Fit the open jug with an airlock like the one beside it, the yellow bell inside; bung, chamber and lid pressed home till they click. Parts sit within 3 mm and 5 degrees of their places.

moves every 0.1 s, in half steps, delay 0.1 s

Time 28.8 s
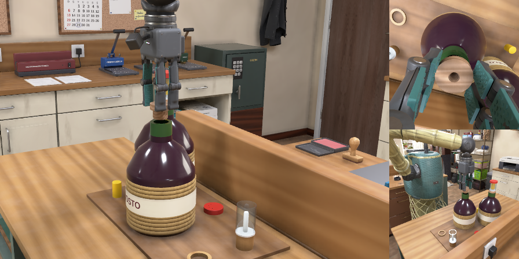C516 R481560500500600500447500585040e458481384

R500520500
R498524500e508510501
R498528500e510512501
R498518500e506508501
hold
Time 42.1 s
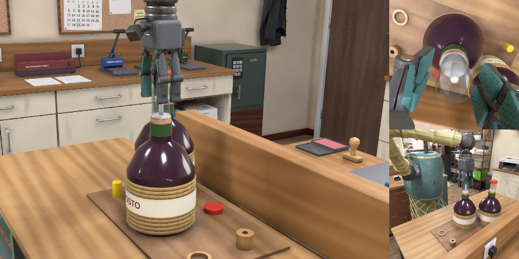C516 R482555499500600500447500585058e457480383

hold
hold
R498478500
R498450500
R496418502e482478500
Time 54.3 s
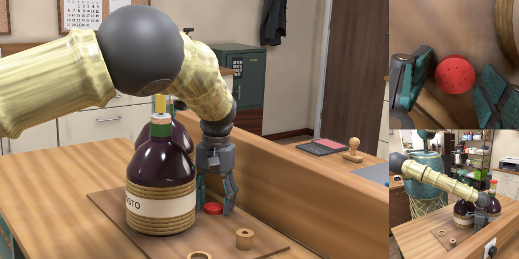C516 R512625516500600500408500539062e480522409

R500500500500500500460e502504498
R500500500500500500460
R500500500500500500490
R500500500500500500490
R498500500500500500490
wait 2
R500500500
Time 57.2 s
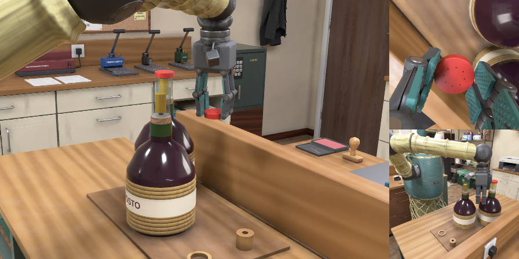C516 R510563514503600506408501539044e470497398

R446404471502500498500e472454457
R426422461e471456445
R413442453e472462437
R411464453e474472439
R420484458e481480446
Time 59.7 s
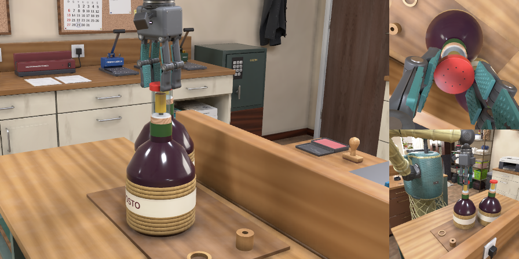C516 R482549500502600501426500567044e458481382

R500534498e510512501
R498542498498500500500e508512503
R500544500
hold
hold
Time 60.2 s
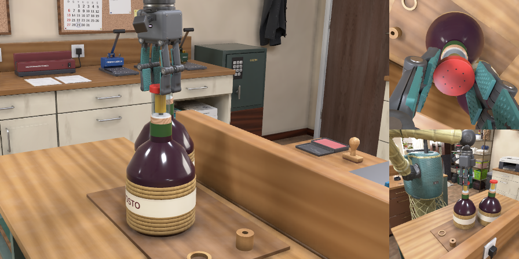C516 R482551500502600500427501568045e459482383

hold
R500516500
R500500500
R500498500
hold
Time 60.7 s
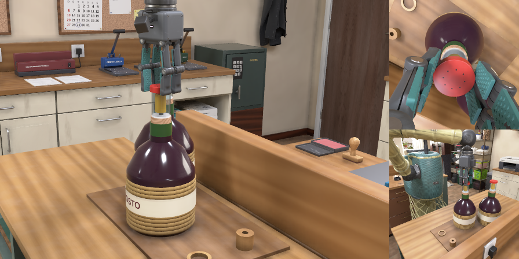C516 R482551500501600500427501568044e458482383

R498496500
hold
hold
R498496500500500500518
hold
hold
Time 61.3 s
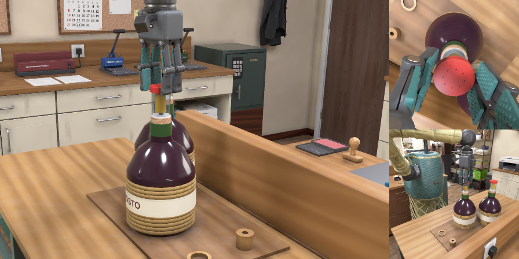C516 R482550500501600500427501568063e458481383

R500502500
hold
hold
hold
R498478500
R496452497e492488497
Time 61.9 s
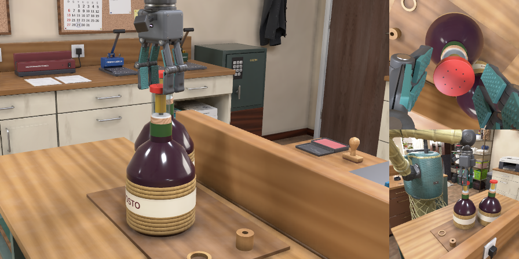C516 R482550500501600500427501568062e458481383

R479428480e483482478
R460420459e472474457
R444430439e468474438
R437450429e471480429
R446472442e478488440
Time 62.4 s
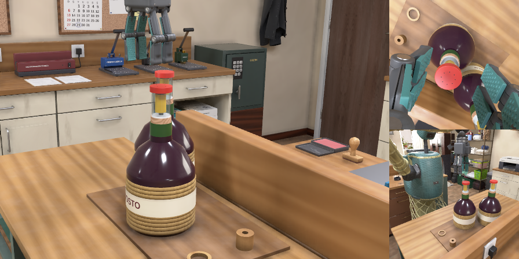C516 R474533491501600500427501568062e452476374

R461484461e485494460
R479494480
hold
hold
hold
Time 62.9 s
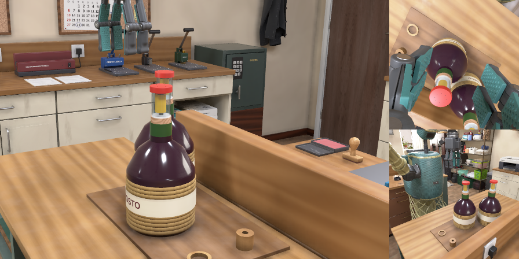C516 R465529482501600500427501568062e449474363

hold
hold
hold
hold
hold
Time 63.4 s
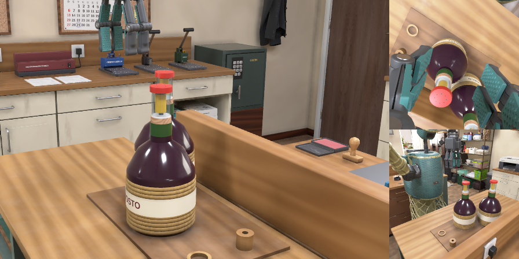C516 R465529482501600500427501568062e449474364

hold
hold
hold
hold
hold
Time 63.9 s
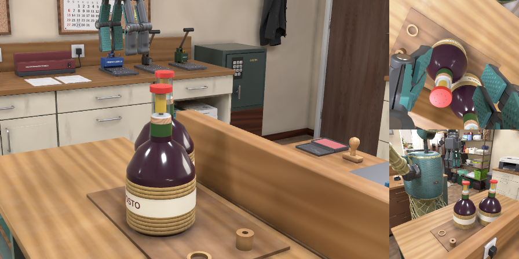C516 R465529482501600500427501568062e449474364

done
